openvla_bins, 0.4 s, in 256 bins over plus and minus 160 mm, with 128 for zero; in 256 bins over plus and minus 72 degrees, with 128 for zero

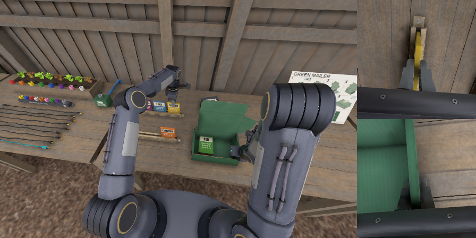R 314 178 735, 7 20 98, 99 11 -9, 9. L -31 -96 858, 0 64 77, -14 76 -64, 7. Base. Head 8 50. Camera 701, 0 -64 -77

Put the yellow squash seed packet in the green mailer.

128 128 128 128 128 128 0 128 119 118 128 128 128 17 128 128 128 128 128
